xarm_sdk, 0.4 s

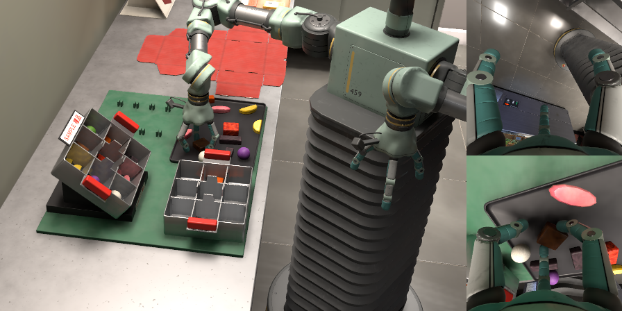R 323 -417 36, 0 0 -100, -98 21 0, 52, tips 0 -38 147, 27 16 147, -29 16 147. L 418 233 311, 0 0 -100, 0 -100 0, 142, tips 0 82 147, 71 -41 147, -71 -41 147. Base. Camera 1588 746 1259, -63 -51 -59, -65 76 4
right.set_servo_cartesian([322.7, -417.3, 36.1, -179.8, 0.2, -102.1])
right.set_gripper_position(310)
right.move_thumb(0.0, -37.5, 146.7)
right.move_index(27.2, 15.6, 147.1)
right.move_middle(-28.6, 16.1, 147.4)
left.set_servo_cartesian([418.4, 233.5, 310.6, -179.9, 0.1, 0.1])
left.set_gripper_position(850)
left.move_thumb(0.0, 82.0, 146.6)
left.move_index(71.1, -41.1, 146.5)
left.move_middle(-71.1, -41.0, 146.5)
base.move(0.0, 0.0, 0.0)

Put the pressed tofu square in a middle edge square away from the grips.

right.set_servo_cartesian([322.9, -417.4, 41.7, -179.8, 0.2, -102.1])
right.set_gripper_position(212)
right.move_thumb(0.0, -37.8, 146.3)
right.move_index(22.9, 13.3, 146.2)
right.move_middle(-24.6, 14.9, 146.6)
left.set_servo_cartesian([418.6, 233.4, 310.5, -180.0, 0.1, 0.1])
base.move(0.1, 0.1, 0.0)
